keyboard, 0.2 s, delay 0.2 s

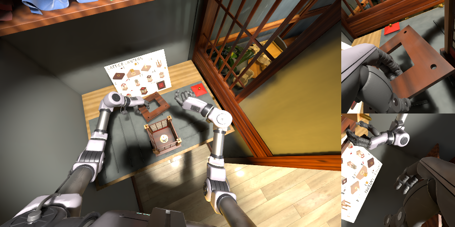R 71 526 318, -23 22 95, -97 -11 -21, 50, tips 15 14 124, 23 79 125, 5 79 125, -11 40 66, -27 38 60. L -184 745 313, 16 97 -18, -81 2 -59, 41, tips 15 -19 124, 23 -75 125, 5 -75 125, -12 -41 58, -27 -38 54. Base. Camera 879, 0 93 36, 100 0 0

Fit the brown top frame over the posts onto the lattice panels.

R> x1 L> d16 r47 s27 k1 q1 x15
